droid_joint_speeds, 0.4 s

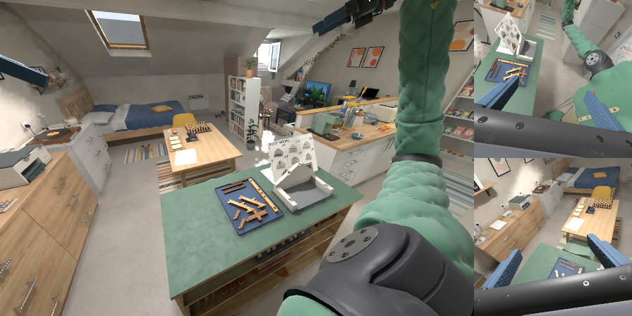R joints 23 78 46 115 -76 92 6, 471 -590 1684, 83 35 -43, 41 -91 4, 110. L joints 74 28 -22 124 -57 89 3, 476 58 1588, -26 -81 -53, -96 26 8, 110. Torso joints 829. Base. Camera 135 -47 1610, 68 -50 -53, -59 -81 1

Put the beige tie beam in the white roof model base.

[0.00, 0.02, -0.02, 0.01, 0.01, -0.03, 0.01, 0.00, -0.02, 0.01, 0.02, 0.00, 0.01, 0.01, -0.02, 0.00, 0.000, 0.001, 0.002, 0.001]
